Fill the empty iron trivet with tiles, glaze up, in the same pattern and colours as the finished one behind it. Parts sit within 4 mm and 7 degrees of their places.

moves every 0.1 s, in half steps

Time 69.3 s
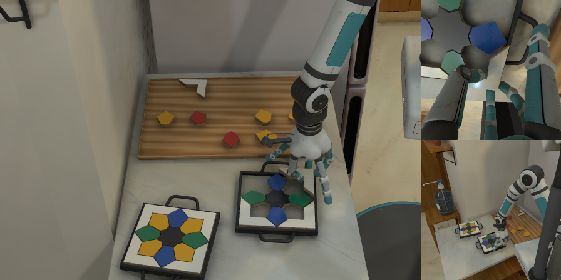C542 R550772519503600502576496565029t500478647i599468640m513518646r487518647l403468641e592619538

R504504505495502504500
R504506505497500503500
R502506501
R499504498
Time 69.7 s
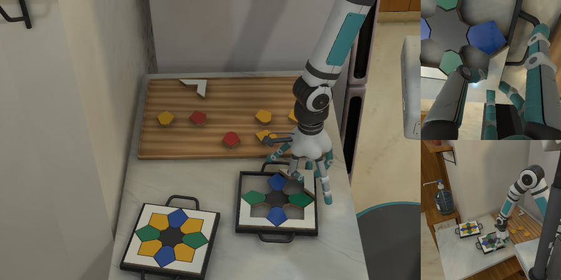C542 R550773520502600499576499565029t500478647i599468640m513518646r487518647l403468641e591620539

R497502497
hold
R502500501m498497499
hold
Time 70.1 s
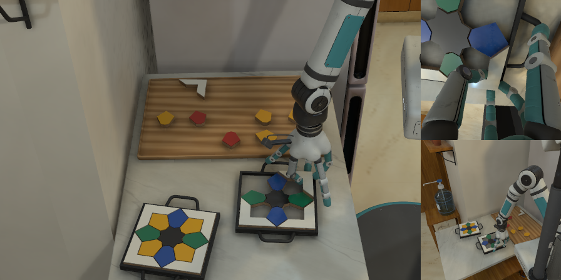C542 R550774519502600499576499565029t500478647i599468640m513518646r487518647l403468641e591620538

R503498503
hold
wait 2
Rt500503499i502499499m499498499r502498499
Rt500501500i501500500m500499500r500499500
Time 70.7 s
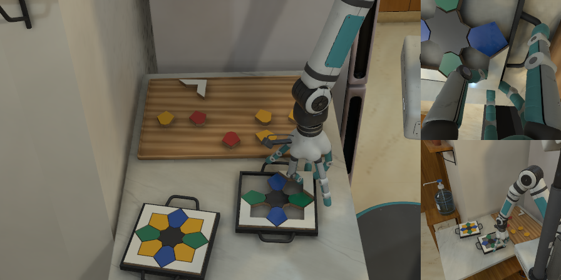C542 R550774519502600499576499565029t500478647i599468640m513518647r487518647l403468641e591620538

Rt500499500m500501500r500501500
Rm501501500r499501500
Rt500499500m501501500
Rt500499500m501502500r499501500
